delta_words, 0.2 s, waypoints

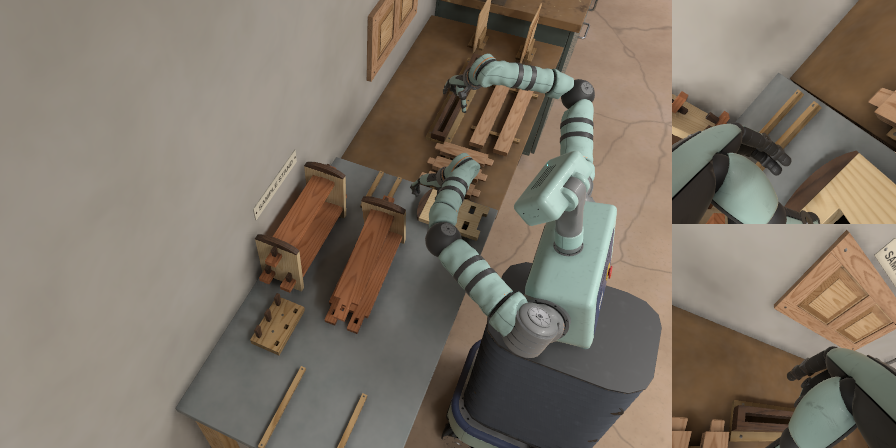R 335 1291 1451, 0 100 -1, -50 1 87, 61, tips 13 -10 103, 13 89 104, 5 37 62. L 248 1476 1226, 0 100 0, 90 0 -43, 49, tips 13 -9 104, 18 -70 105, 3 -71 105. Base. Camera 2363, -2 80 60, 100 3 0

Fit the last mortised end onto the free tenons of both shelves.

R right 0 tipaway 0 open 1t500500500i500500500m500500500 L down 12 near 1 tipaway 0t500500500i500500500m500500500 B500500500
